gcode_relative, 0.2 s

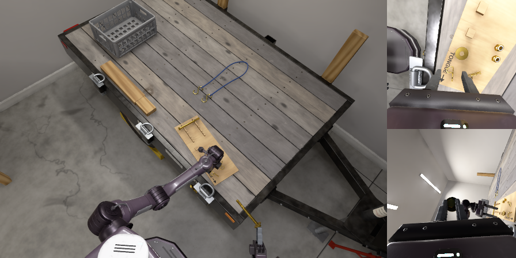R 546 -212 982, 59 66 46, 41 25 -88, 18. L 645 178 816, 0 0 -100, 99 13 0, 50. Base. Camera 165 -106 2246, 35 33 -88, 74 -68 4

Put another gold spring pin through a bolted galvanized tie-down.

T1 G91 G1 X0.0 Y0.0 Z0.0 A0.0 B0.0 C0.0 S0.5
T2 G91 G1 X0.0 Y0.1 Z-0.1
M100 (base) -5.0 -17.7 -0.1
